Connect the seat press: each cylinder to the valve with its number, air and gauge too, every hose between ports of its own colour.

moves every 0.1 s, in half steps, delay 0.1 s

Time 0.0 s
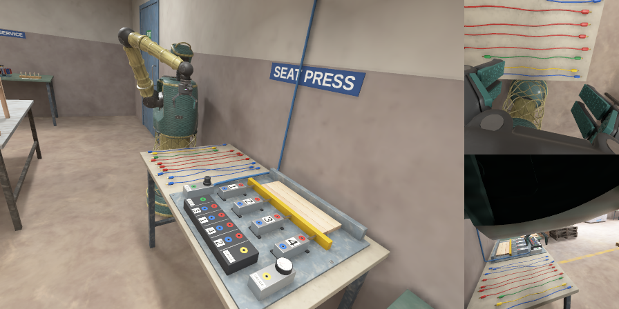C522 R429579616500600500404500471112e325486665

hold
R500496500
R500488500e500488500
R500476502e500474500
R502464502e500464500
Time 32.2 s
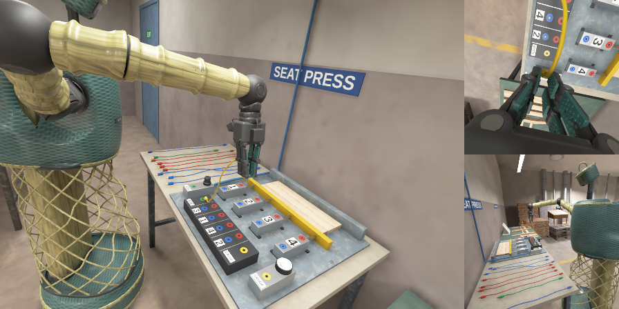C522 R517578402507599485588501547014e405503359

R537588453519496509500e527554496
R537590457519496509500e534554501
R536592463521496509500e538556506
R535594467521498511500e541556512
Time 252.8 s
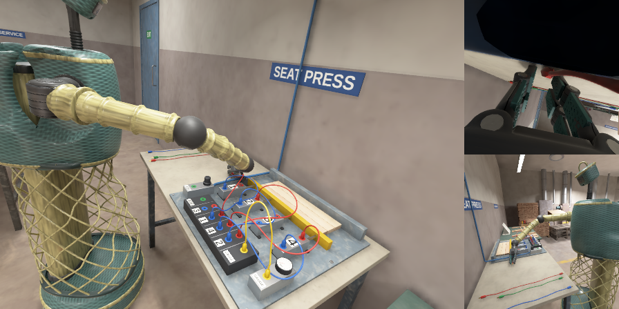C522 R514656566476555580404499471028e467562438

R502500486498510500500
R502500486498508500500
R502502488498508500500
R501504494
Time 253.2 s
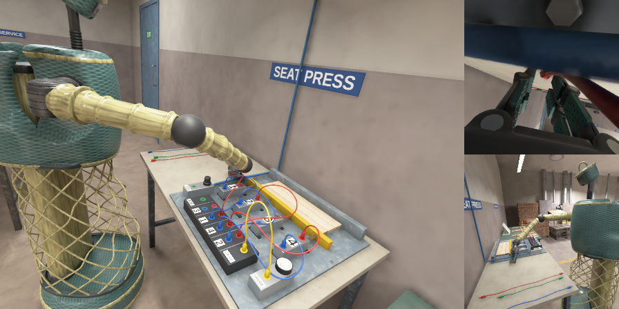C522 R515656563481556581402499478028e466559434

R500506498500502500500
hold
hold
hold
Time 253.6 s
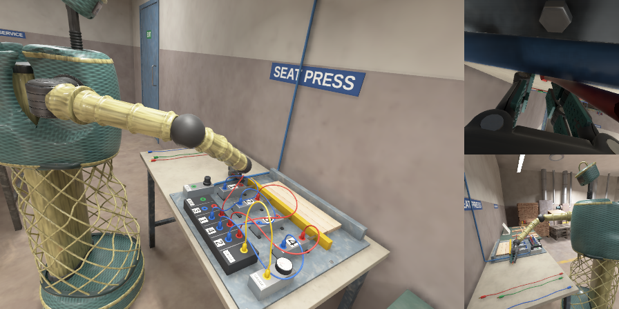C522 R515656563483556581402499480028e466559433

R500504500500500500472
hold
hold
hold
hold
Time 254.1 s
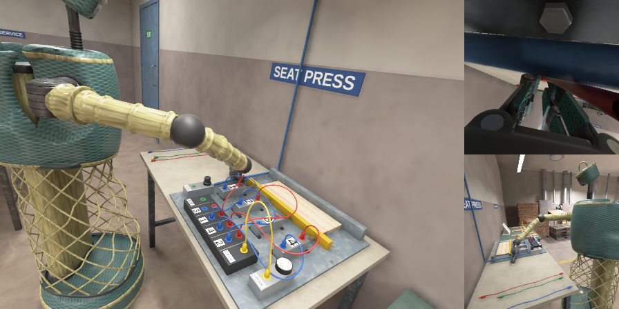C522 R515656563483556581402500480014e466559433

hold
R498492500498500500500
R501472496
R503450490494498499500
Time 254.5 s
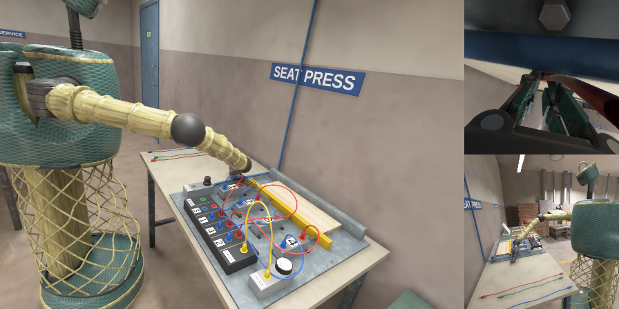C522 R515655563483557580402499480014e466558433

R502434484486496498500e501420504
R501436482482494497500e499414508
R503450482484494498500e498424514
R504470486490496499500e498442516
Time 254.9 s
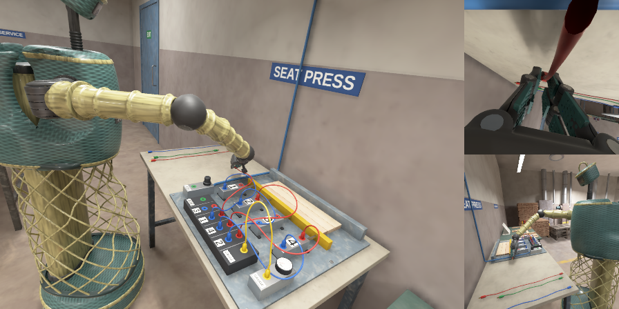C522 R516642559482564574403499477014e466543433

Re499476508
R500498500498500500500
hold
hold
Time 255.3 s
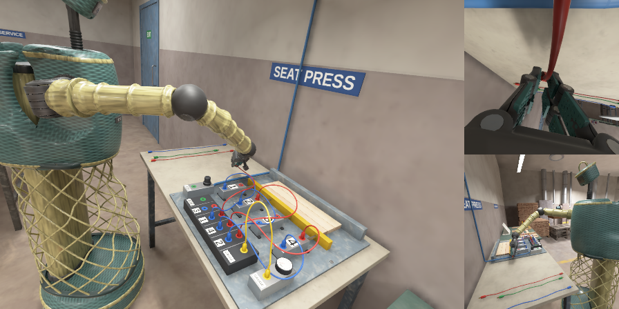C522 R516639557482567572403499476014e466536435

R501482490492498497500
R504464476482494495500
R505448466475492494500e486408526
R504442462469492491500e481398534
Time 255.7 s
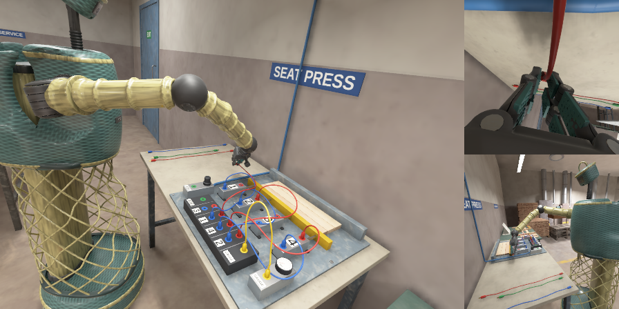C522 R517634554482573565404499474014e465528437

R506442458467490491500e475392543
R508444457467490491500
R508446457467490489500
R506448458467490489500
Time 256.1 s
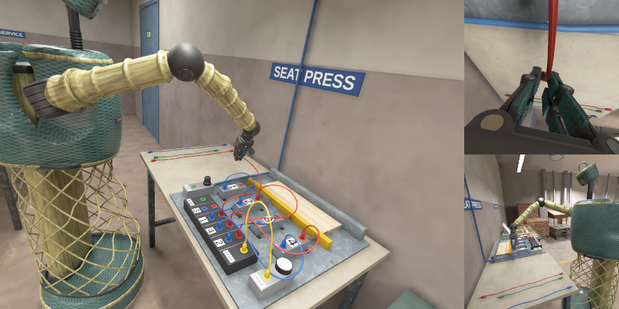C522 R519622544484588545406500467014e460506445

R506450458469492489500
R508452457469492489500
R509452455467490489500e465434547
R509452455468490487500
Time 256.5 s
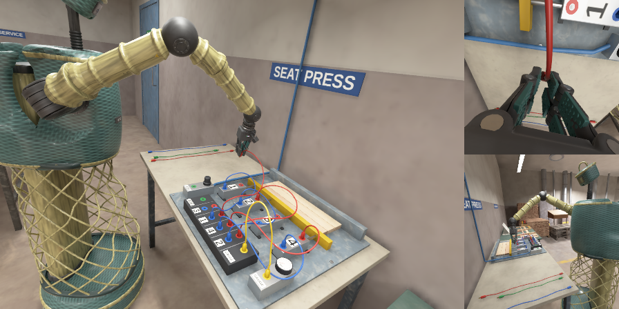C522 R521611535490597524408499461014e452488455

R509454451470492485500
R510458447470492487500
R510468443470490487500
R511480439470490485500e468462542
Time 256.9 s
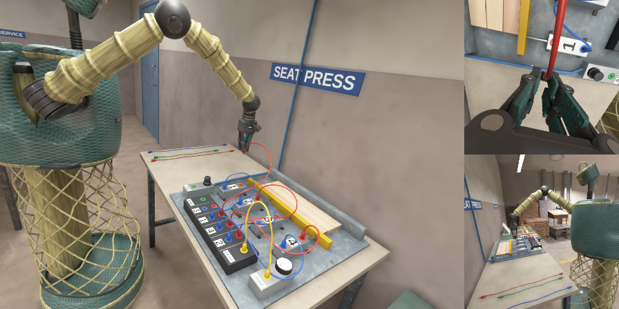C522 R523601523499600501411499455014e444475465

R511508439470492483500e479478549
R510538445472492484500
R510568459475494488500
R506590473481494491500
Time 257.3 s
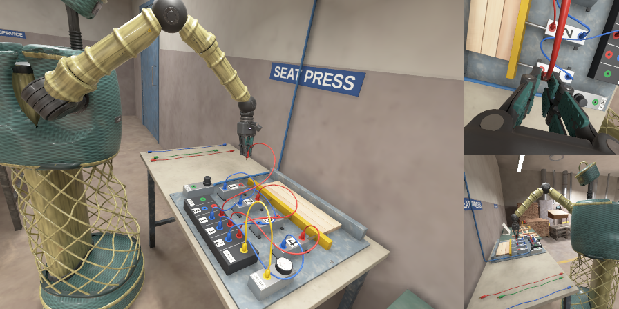C522 R525605511511598481414500450014e439470475

R502600484e526548546
R501598492e532554529
R501582496500500498500e527548520
R498562500e520538515
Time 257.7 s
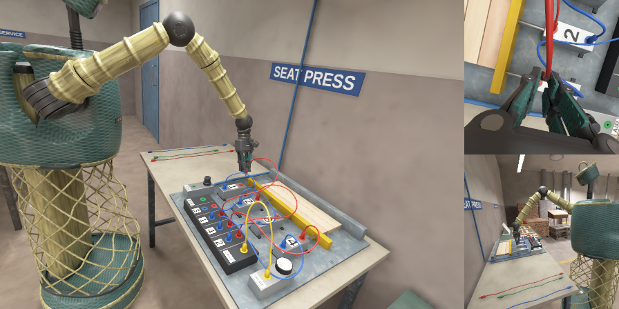C522 R526626508514596475415499448014e444480485

R498532502e511520510
R498510502e503506505
hold
hold
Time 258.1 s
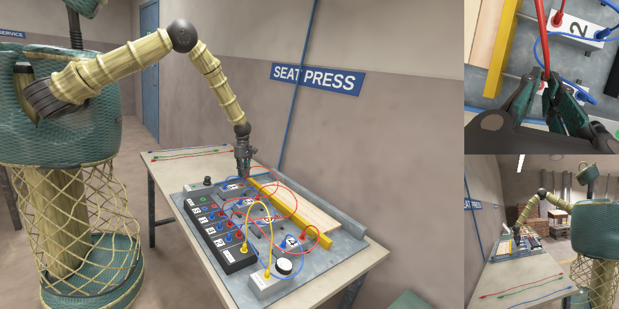C522 R526632508514596476415499448014e447485487

hold
hold
hold
hold
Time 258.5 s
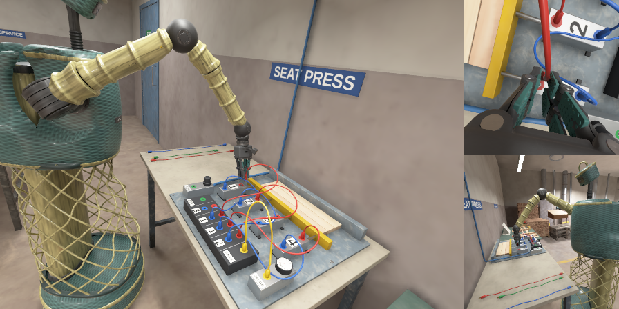C522 R526632508514596476415499448014e447485487

hold
hold
hold
R495506509
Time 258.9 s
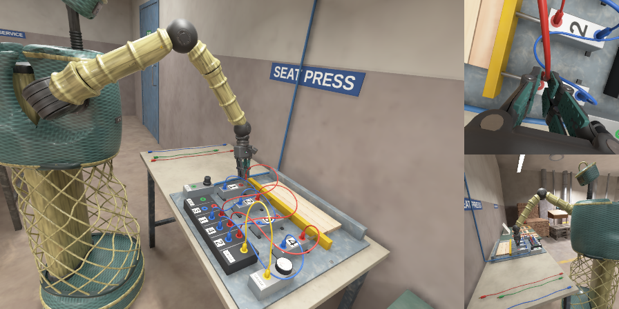C522 R526632508514596476415499448014e447485487

R489514519
R485520522
R485524522500500502500
R490524513
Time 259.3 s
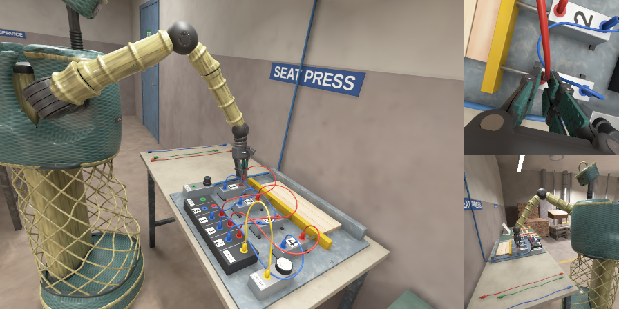C522 R523636512514596475415499448014e447486491

R497524504
R500518500
R500514502
R500510502e505508495
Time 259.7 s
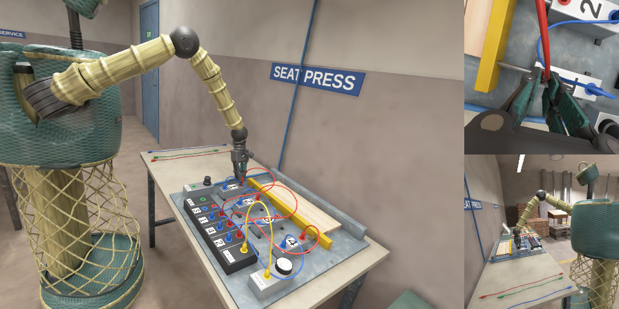C522 R523640513513596475415498448014e448490493

R500510500e505506493
hold
hold
hold
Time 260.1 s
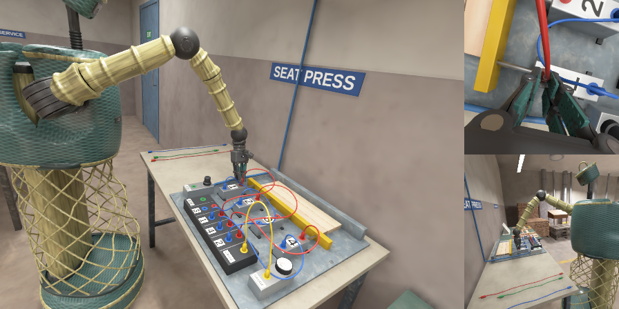C522 R523641513514596475415499448014e449491493

R498516498
R498524498
R498528498
R498530498
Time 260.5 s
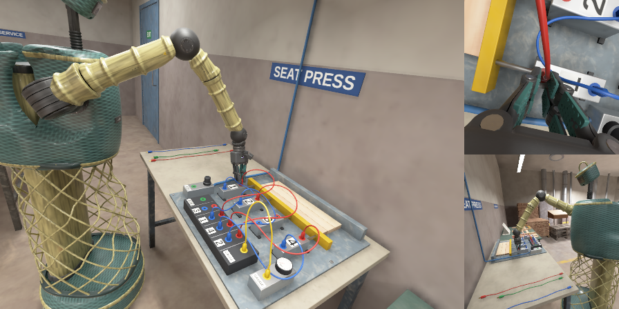C522 R523642513514596475415499448014e449492494

R498538498
R499542496
R499534496
R499530496
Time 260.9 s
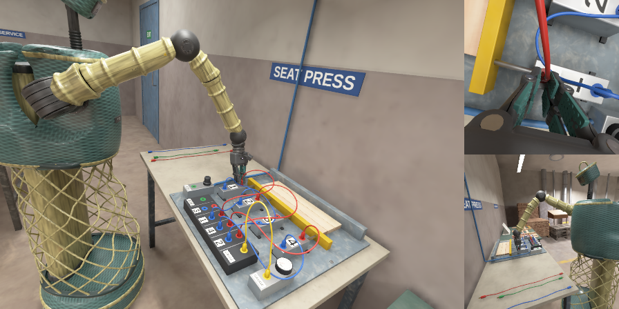C522 R523644513515596474415499448014e449493495

R498520498
R498510498
R500498498
R500490498
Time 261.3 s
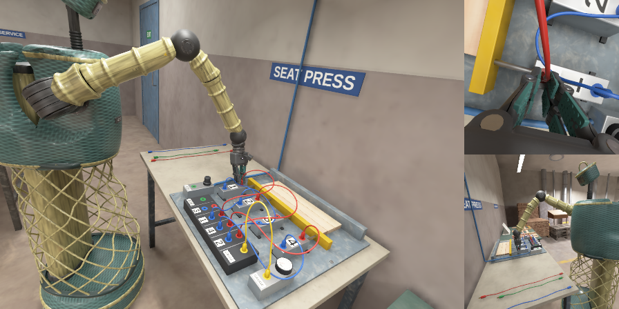C522 R523644513514596475415499448014e449493495

R500488498
R500488500500500500500
hold
R500488500
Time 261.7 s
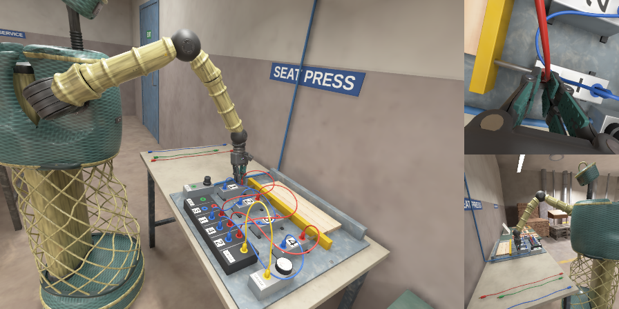C522 R523644513513596476415499448014e450492493

hold
R498498500500500500500
hold
hold
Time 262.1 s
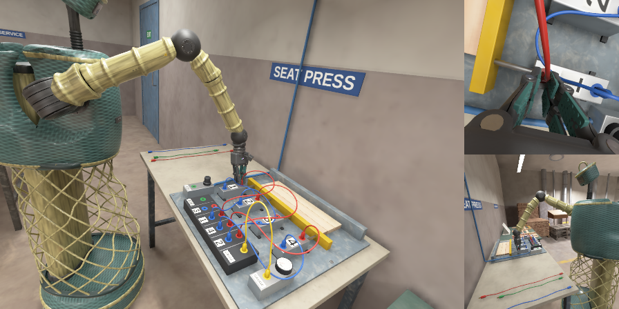C522 R523644513513596477415499448014e450492493

hold
R500500500500500500500
hold
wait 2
R500500500500500500510
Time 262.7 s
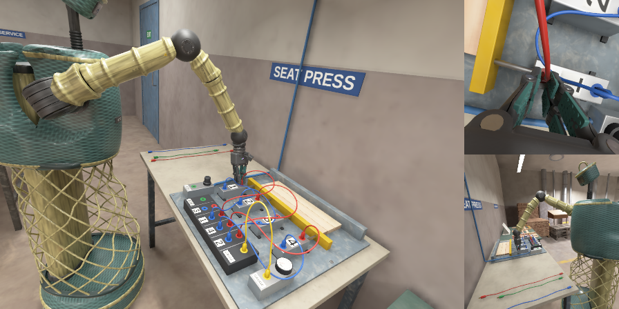C522 R523644513513596477415499448014e450492493

hold
hold
hold
hold
R498478500498500498500
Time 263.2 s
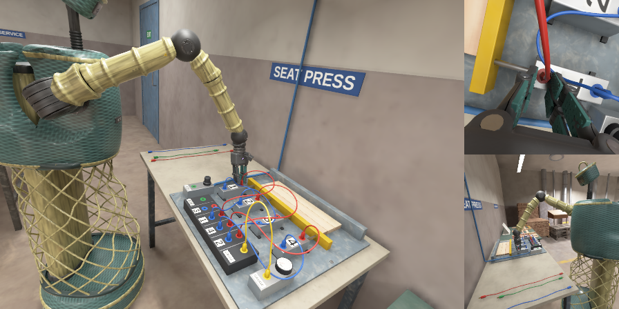C522 R523644513513596477415499448024e450492493

R500442500498500498518
R500412502
R498398500e470438471
R498394502502498502500e468436459
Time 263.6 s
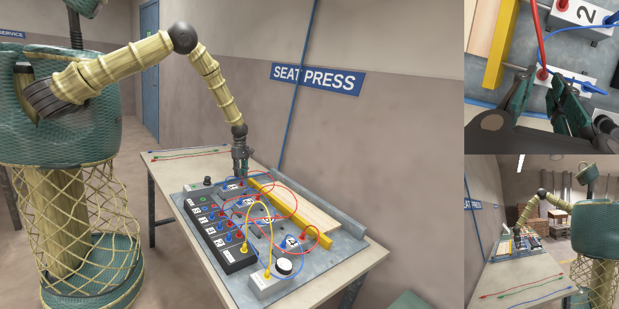C522 R523633513514596476415500448036e446485492

R495394505503496505500e467438451
R487394508509490507500e469440435
R478396515515482510500e474446415
R464406527518476515500e480456406
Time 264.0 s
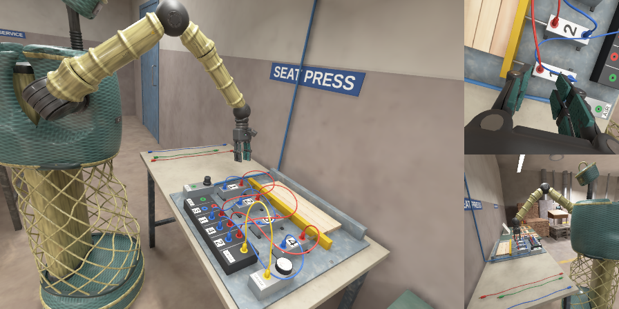C522 R521609514513597480417499444042e438470481

R448424537519474519500e485472407
R432448549521472521500e492488416
R421472559523470524500e503504426
R416496560521470525500e517522438
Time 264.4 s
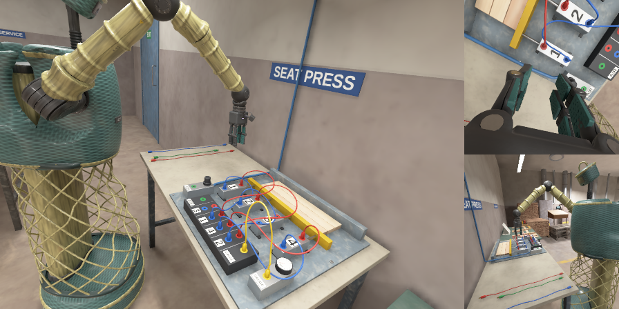C522 R510592522503600496430499429042e434463462

R417516558519470525500e530536450
R419530557518470527500
R426534552516470529500
R426538550516470529500
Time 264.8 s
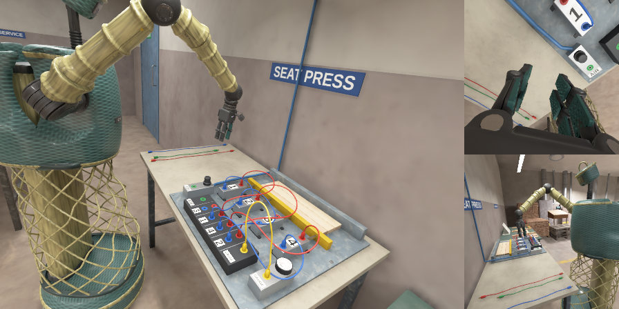C522 R492593535484598508448499415042e439469452

R426538550514472528500
R428538548512472530500e548572501
R426540548509470532500e551580510
R429540546508470529500e545578521
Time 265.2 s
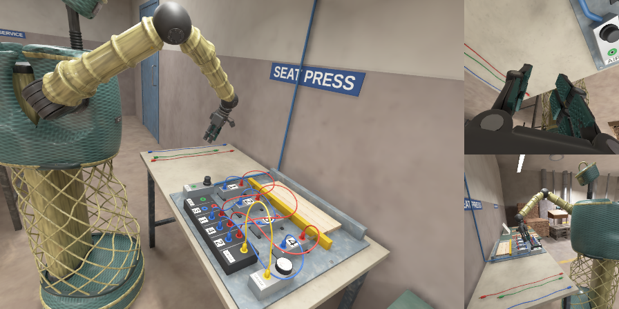C522 R476601545461591512468499405042e449482451

R428538548507470531500
R428536548506472531500
R429536546504472531500
R429536546502472531500
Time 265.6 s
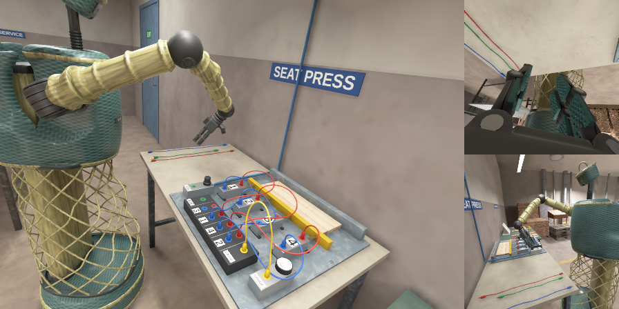C522 R460609555440580504491499400042e458499458

R429536546500472528500e525576566
R427538546498472528500e521582574
R424538547496470530500e514584583
R420540551493470531500e506586594
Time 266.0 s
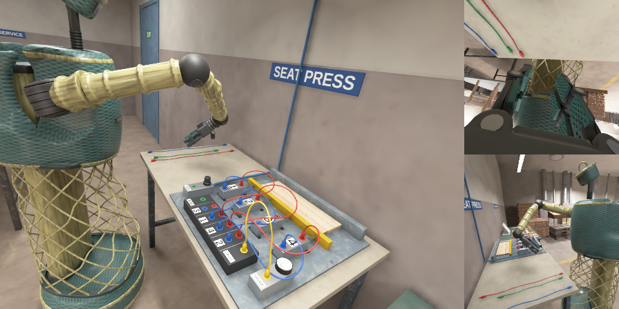C522 R444617565424564489513499401042e463515473

R417544552491470531500e499590605
R415546552492472529500e490590606
R416548550490472527500e481588604
R418550549491474523500e475592597
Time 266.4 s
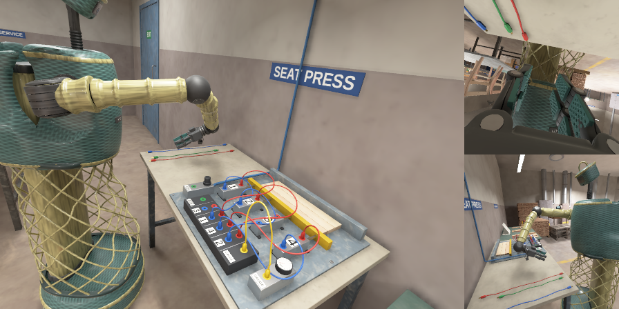C522 R426626577416544467536499407042e463535495

R423552545489478521500
R432550534492484515500e474588565
R448544525495490509500e483584530
R470528512e492554511
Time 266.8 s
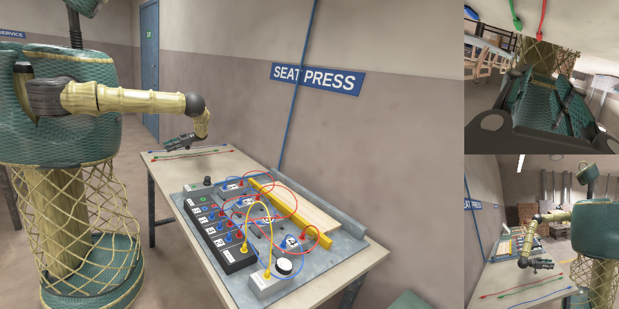C522 R409638586418527450552499414042e457555515

R488512502500498502500
hold
hold
hold
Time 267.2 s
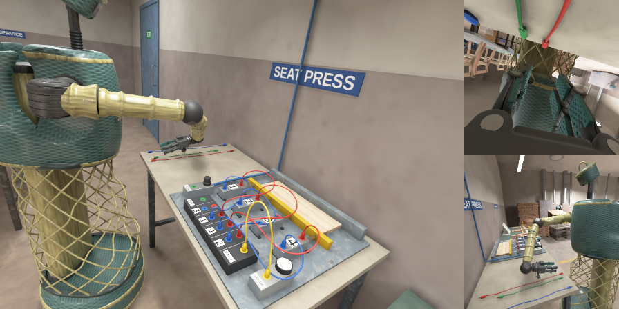C522 R405641588418525448554499416042e455562516

hold
hold
R500500498
hold
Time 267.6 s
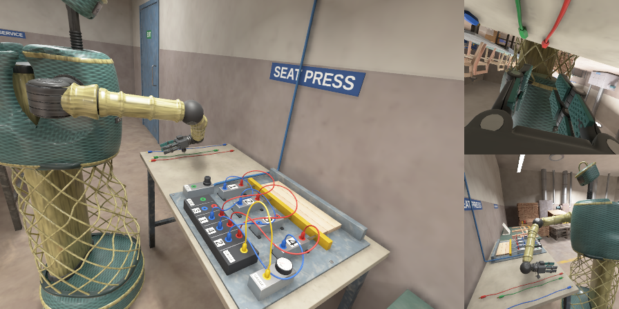C522 R405641588418525448554499416042e455562516

hold
hold
R498502500500500500486
R488512496
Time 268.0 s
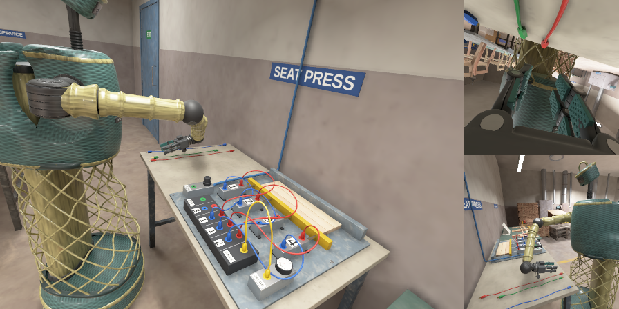C522 R405641587418525448554499416042e455562516

R477524491e502530486
R468534487502500500500e504554476
R464540487e500548486
R466538487e499530494
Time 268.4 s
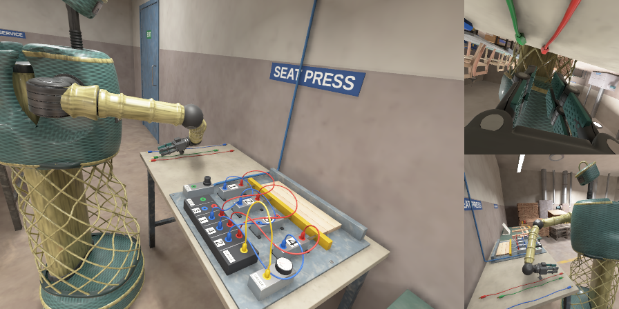C522 R401646586418525448554500416028e456568513

R470532487500498498500e498520498
R473526490
R481520493
R487514494
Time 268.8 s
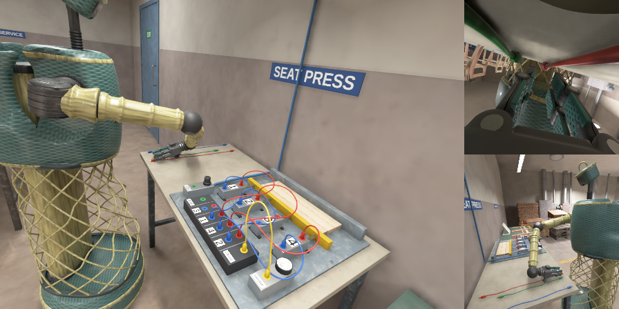C522 R394654583419526447554500416028e455574513

R491510495
R494506497
hold
hold
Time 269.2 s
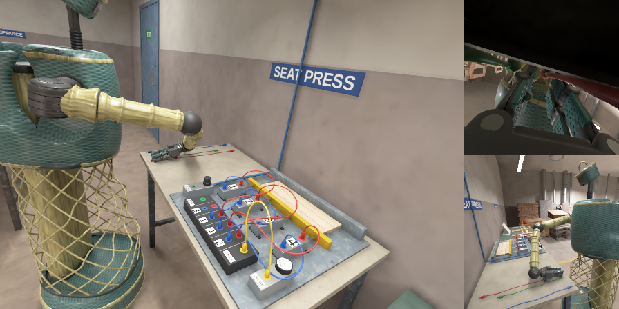C522 R392656582419526448554500416028e455575513

R498504500500500500490
R498504500500500500490
R498504500500500500490
R498504500500500500482
hold
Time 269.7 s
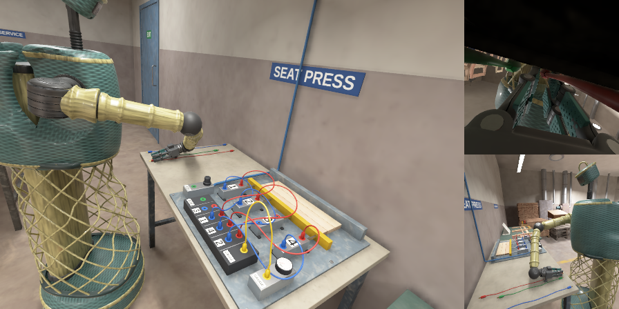C522 R392656582419525448554500416018e455575513

R498502498500500498500
R500492498
R505470495503500496500
R513448492505500493500e517452478
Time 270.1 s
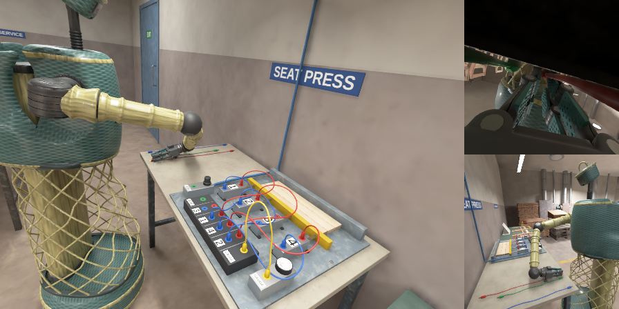C522 R392655582419525448554500416014e455575513

R524438485505502493500e521444469
R527444482503502494500e519446468
R525458483503502494500e517458470
R518472488
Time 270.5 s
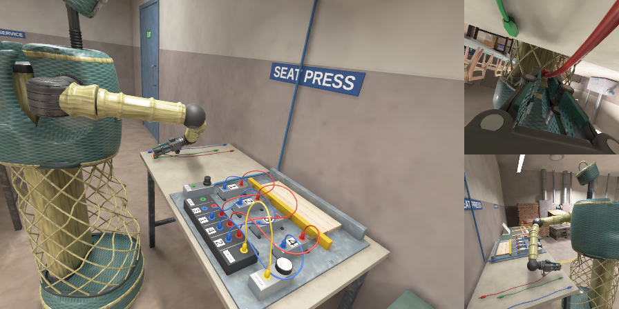C522 R396643579420532449553500415014e459563507

hold
R500498498
hold
R500500500
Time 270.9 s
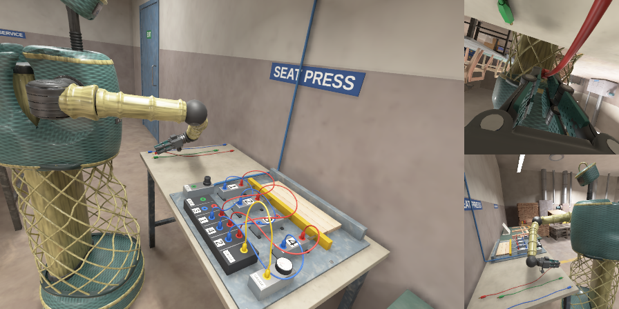C522 R399640577420533450553500415014e461559504

R511490492502500498500
R530474478503500494500
R552460463506502489500
R568452451508504485500e520436432
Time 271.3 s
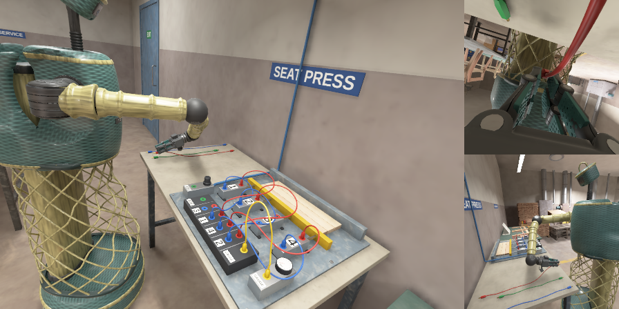C522 R402637575421535450553500415014e462556501

R575450446510504485500e518432418
R579452443508504485500e514434421
R579456443508504485500e509438423
R583458442509506483500e504434418
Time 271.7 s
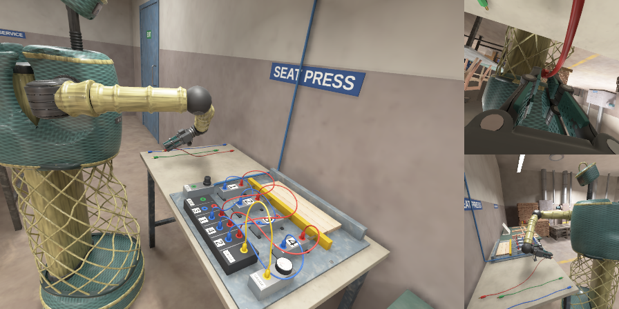C522 R418627564424547456550500413014e466541484

R581460441509506483500e500440421
R584458440509504483500e497448425
R583460442507504483500e493446426
R581462441507504483500e490452428
